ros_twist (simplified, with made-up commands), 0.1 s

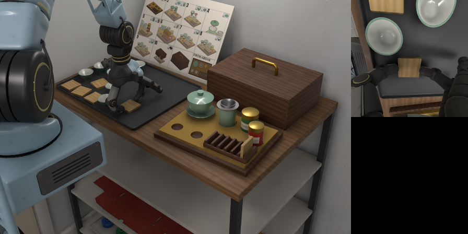R 564 336 16, 8 1 -100, 99 7 8, 48, tips 0 -38 162, 30 120 161, 0 33 160, -30 120 161. Base. Camera -198 -745 838, 56 62 -56, 73 -68 -3

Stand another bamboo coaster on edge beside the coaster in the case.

twist: {linear: {x: 0.000, y: 0.001, z: 0.053}, angular: {x: 0.00, y: 0.00, z: 0.00}}
gripper: {position: 0.031}
thumb: {thumb_x: 0.000, thumb_y: 0.016, thumb_z: -0.011}
index: {index_x: 0.000, index_y: -0.044, index_z: 0.038}
middle: {middle_x: 0.000, middle_y: 0.000, middle_z: 0.000}
ring: {ring_x: 0.000, ring_y: -0.042, ring_z: 0.027}
cmd_vel: {linear: {x: 0.000, y: 0.000}, angular: {z: 0.00}}
